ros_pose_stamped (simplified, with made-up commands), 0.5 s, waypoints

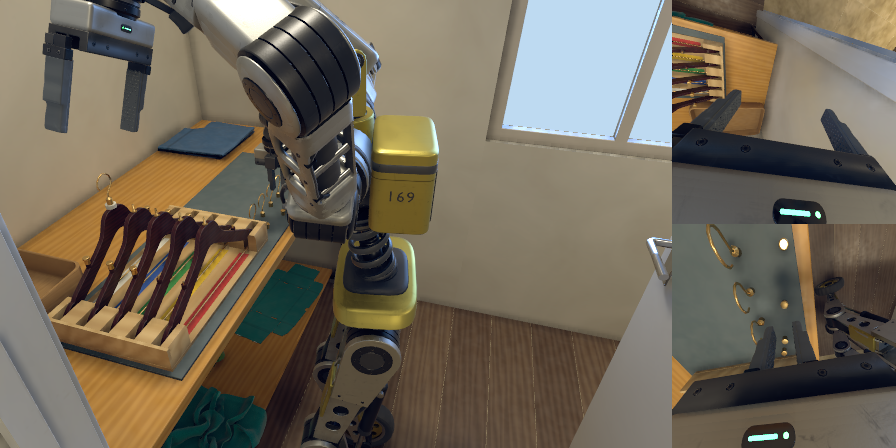R 259 -377 491, 0 0 -100, -98 19 0, 24. L 301 305 958, 19 35 -92, 12 92 37, 110. Base. Camera -26 798 1166, 8 -83 -56, -99 -10 0
right_pose: {position: {x: 0.2587, y: -0.3775, z: 0.4907}, orientation: {x: 0.637, y: -0.771, z: -0.001, w: 0.001}}
right_gripper: {position: 0.0240}
left_pose: {position: {x: 0.3010, y: 0.3052, z: 0.9576}, orientation: {x: 0.078, y: 0.976, z: 0.185, w: 0.081}}
left_gripper: {position: 0.1100}
base: {forward: 0.0000, left: 0.0000, turn_left: 0.000}

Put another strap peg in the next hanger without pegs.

right_pose: {position: {x: 0.2534, y: -0.3871, z: 0.4255}, orientation: {x: 0.637, y: -0.771, z: 0.000, w: 0.001}}
left_pose: {position: {x: 0.3016, y: 0.3052, z: 0.9574}, orientation: {x: 0.078, y: 0.976, z: 0.185, w: 0.080}}
base: {forward: -0.0001, left: 0.0000, turn_left: 0.000}
